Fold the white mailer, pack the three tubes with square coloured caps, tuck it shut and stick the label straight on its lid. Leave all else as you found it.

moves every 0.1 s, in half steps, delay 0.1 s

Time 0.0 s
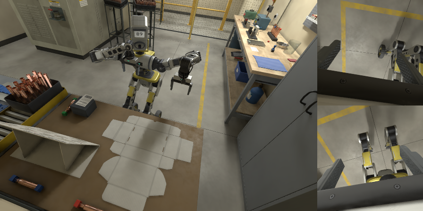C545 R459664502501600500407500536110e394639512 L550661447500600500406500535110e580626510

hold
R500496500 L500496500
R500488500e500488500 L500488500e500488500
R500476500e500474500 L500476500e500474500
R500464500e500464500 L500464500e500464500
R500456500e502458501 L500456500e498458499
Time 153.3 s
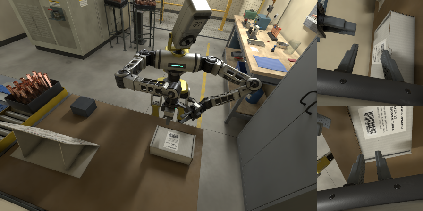C545 R524659378499600496473496404036e461616414 L547667390418513444510599507056e656628431

hold
hold
R500502500
hold
hold
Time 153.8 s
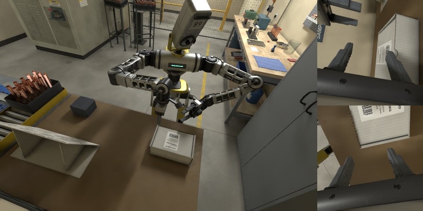C545 R516656381499600497473497404065e454615417 L547663391418512444510599507066e657626432

hold
hold
hold
hold
hold
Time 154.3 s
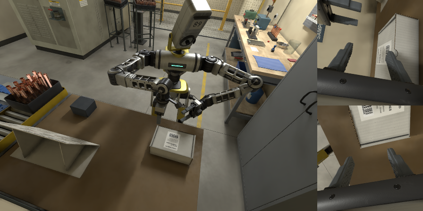C545 R515656381499600497473497404065e454615417 L547663391418512444510599507066e657626432

hold
hold
hold
hold
hold
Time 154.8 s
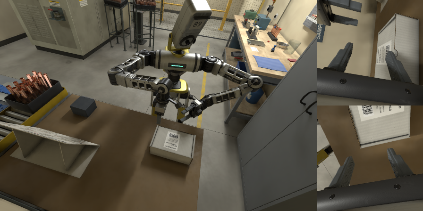C545 R515656381499600497473497404065e454615417 L547663391418512444510599507066e657626432

done
